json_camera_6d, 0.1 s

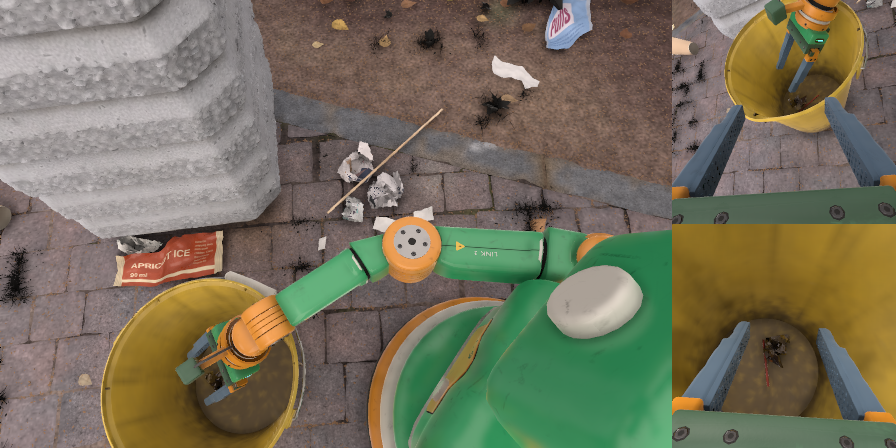R -215 246 635, -57 54 62, -47 -84 29, 66. L -147 332 392, -26 -43 86, 96 -2 28, 80. Camera 846, -4 -37 -93
{"right": {"position": [-0.215, 0.246, 0.635], "rotation": [-0.677, 0.122, -0.726, -0.465, -0.835, 0.293], "gripper": 0.066}, "left": {"position": [-0.147, 0.332, 0.392], "rotation": [0.107, -0.902, -0.419, 0.960, -0.016, 0.280], "gripper": 0.080}}

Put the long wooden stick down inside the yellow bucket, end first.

{"right": {"position": [-0.214, 0.243, 0.630], "rotation": [-0.674, 0.127, -0.728, -0.469, -0.835, 0.289], "gripper": 0.066}, "left": {"position": [-0.147, 0.332, 0.392], "rotation": [0.108, -0.902, -0.419, 0.959, -0.016, 0.281], "gripper": 0.080}}
